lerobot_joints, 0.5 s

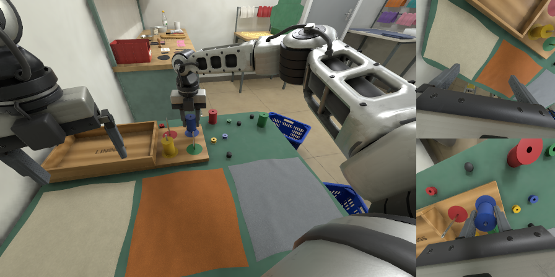R joints 101 29 -112 68 -75 78 60, 557 -203 65, 0 0 -100, -42 -91 0, 37. L joints 150 13 -136 109 -34 61 -125, 370 70 195, 0 0 -100, 0 -100 0, 110. Torso joints 330. Base. Head -28 42. Camera 114 -39 410, 66 -35 -67, -47 -88 0
{"right_j1.pos": 101.0, "right_j2.pos": 29.4, "right_j3.pos": -112.2, "right_j4.pos": 68.4, "right_j5.pos": -74.6, "right_j6.pos": 78.0, "right_j7.pos": 60.2, "right_grip.pos": 34, "left_j1.pos": 149.6, "left_j2.pos": 12.9, "left_j3.pos": -136.0, "left_j4.pos": 108.7, "left_j5.pos": -34.2, "left_j6.pos": 60.8, "left_j7.pos": -125.3, "left_grip.pos": 100, "t1.pos": 330.2, "forward.pos": 0.0, "left.pos": 0.0, "turn_left.pos": 0.0, "pan.pos": -27.9, "tilt.pos": 42.1}

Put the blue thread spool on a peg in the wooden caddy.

{"right_j1.pos": 99.7, "right_j2.pos": 29.3, "right_j3.pos": -112.5, "right_j4.pos": 68.4, "right_j5.pos": -75.2, "right_j6.pos": 76.7, "right_j7.pos": 60.3, "right_grip.pos": 25, "left_j1.pos": 149.6, "left_j2.pos": 12.9, "left_j3.pos": -136.0, "left_j4.pos": 108.7, "left_j5.pos": -34.2, "left_j6.pos": 60.8, "left_j7.pos": -125.3, "left_grip.pos": 100, "t1.pos": 330.2, "forward.pos": 0.0, "left.pos": 0.0, "turn_left.pos": 0.0, "pan.pos": -27.8, "tilt.pos": 42.2}
